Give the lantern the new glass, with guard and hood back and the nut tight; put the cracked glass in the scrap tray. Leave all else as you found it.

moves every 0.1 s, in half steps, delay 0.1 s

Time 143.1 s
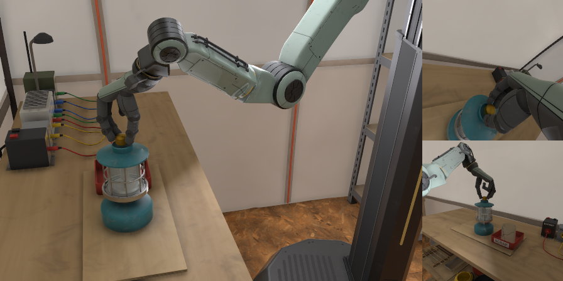C527 R453611473500600500411500546024t519533649i531577650m508577649r487551567e547592504

R500500500500420500500t500498500i500504500m500502500r500499503
R500502500498420499500r500499506
R500500500498422499500r500499508
R499500502498422499500t501500500r500499507
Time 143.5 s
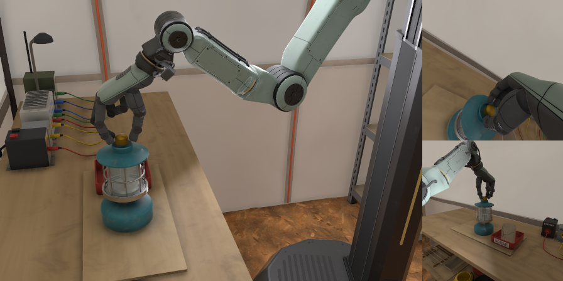C527 R453611473500600501401500486031t519530649i531581650m509581649r487550571e549597514

R500500500498422499500m500501501r500499506
R500500500498422499500
R500500500498422499500
R499500502498422499500
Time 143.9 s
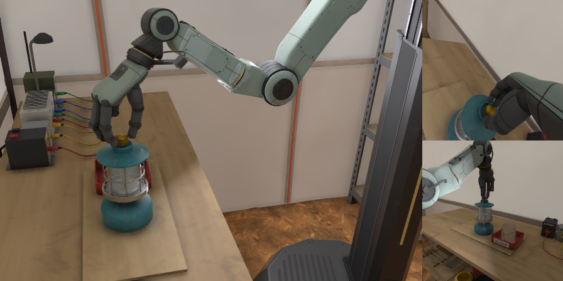C527 R453611473500600501426500432032t520531649i531582650m509582650r487548579e544595520

R499500502499420498500
R500500500499420498500t500503500i500497500m500496500
R500500500499420498500t500505500i500493500m500494500
R500500500501422498500t500505500i500495500m500494500
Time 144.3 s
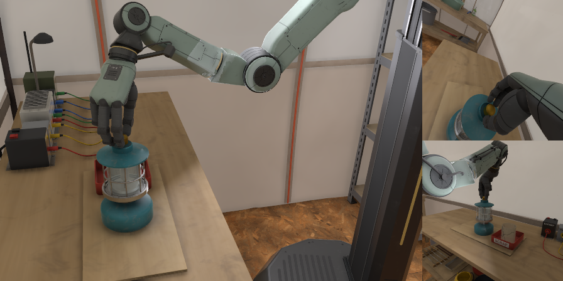C527 R453612473499600500478500402031t520531649i531581650m509581650r487548579e532586522

R500498500500432500500t500504500i500494500m500494500
R500496500498448499500t500501500i500499500m500499500
R500498500501468498500t500505498i500498499m500498498r500500499
Rt500509498i499497499m499497498r500500496
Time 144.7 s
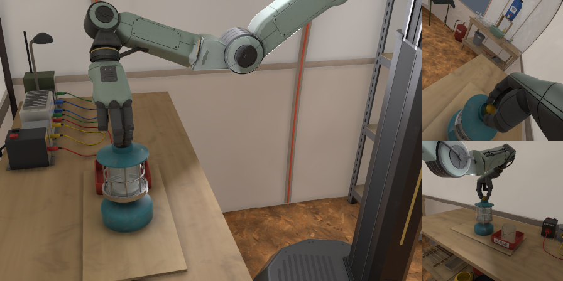C527 R453612473499600500529500404022t520534649i531575650m509575651r487548579e521573520

R502498501500498500500t500510497i499495498
Rt500510498i499495499m500496499r500500496
Ri499494499r500500497
Rr500500497
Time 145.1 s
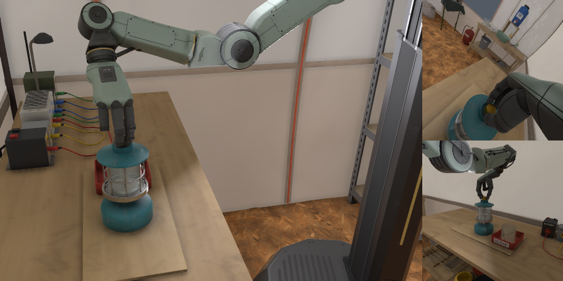C527 R453612473500600500535500406020t520536648i531575650m508574650r487549575e519571519

R500498500500510500500r500501497
R500498500500536500500i500496499r500501497
R500498500500560500500t500507498i500497499m500498499r500501497
R500498500500570500500m500497499r500501497
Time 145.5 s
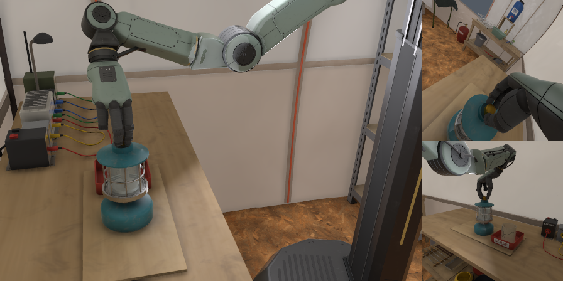C527 R453612473500600500523500403020t519536649i531574650m508574650r487549571e522575520

R500498500500576500500t501508498i499496499
R501500498500582500500t502510497i499495498m499496498r500502499
R501498498499582502500m499495498
R500498500501580502500
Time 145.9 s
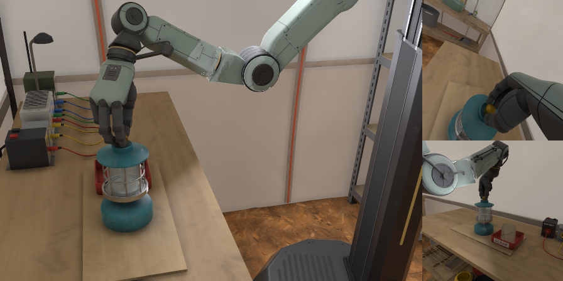C527 R453612473501600500465500406020t519536649i531574650m508574650r487551568e535589522

R500498500502580501500m500496499
R501498498500578500500t501510498r500500499
R501498498500578500500
R500498500502576501500
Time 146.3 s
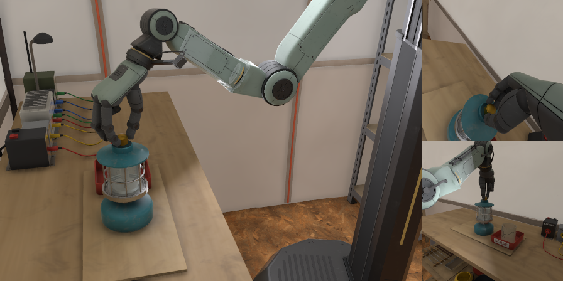C527 R453612473500600500417500444019t519536648i531574650m508574650r487552568e546596519

R500498500502576501500
R501498498502578501500
R501498498502580501500
R500498500500580500500
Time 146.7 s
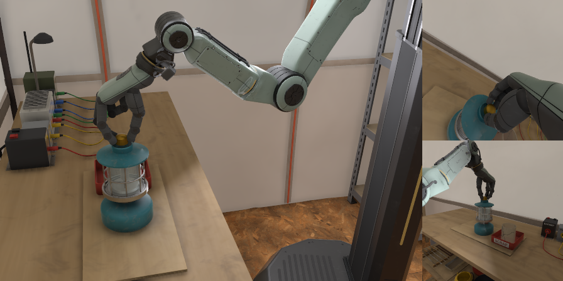C527 R453612473500600500400500501019t519536649i531575650m508574650r487552567e549597512

R500498500501580498500
R500498500502582499500
R500498500502578499500t501506499i499497499m500498499
R500498500502562499500t500501500i500499500m500499500
